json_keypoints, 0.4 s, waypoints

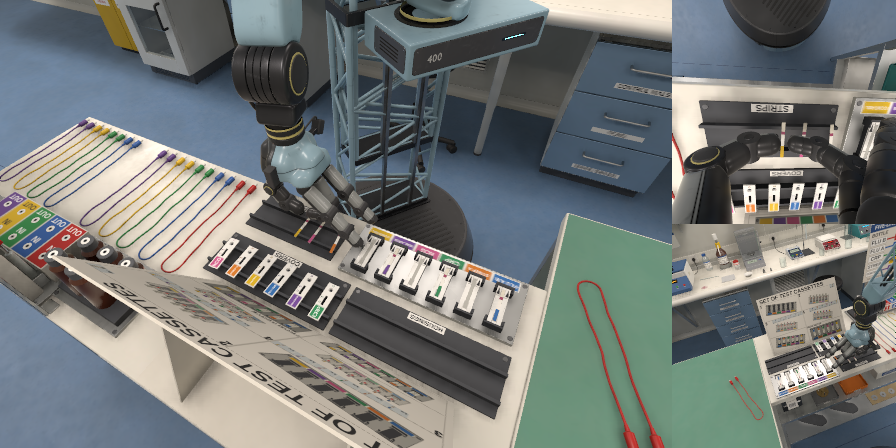R 336 -422 36, 6 4 -100, 80 60 7, 7, tips 0 -16 158, 30 122 159, 0 14 160, -30 125 157. Camera 818 -538 565, -62 22 -75, 40 92 -5
{"arm": {"points": [328.6, -427.2, 155.5, 324.9, -430.5, 34.8, 346.7, -414.0, 36.8], "thumb": [0.0, -16.2, 157.5], "index": [30.3, 122.4, 159.1], "middle": [0.0, 14.4, 160.2], "ring": [-30.3, 124.8, 156.9]}}

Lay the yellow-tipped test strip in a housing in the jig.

{"arm": {"points": [328.8, -426.4, 135.6, 325.1, -429.7, 14.9, 346.6, -413.5, 16.8], "thumb": [0.0, -16.4, 157.6], "index": [30.3, 125.3, 156.2], "middle": [0.0, 14.5, 160.1], "ring": [-30.3, 124.0, 157.0]}}
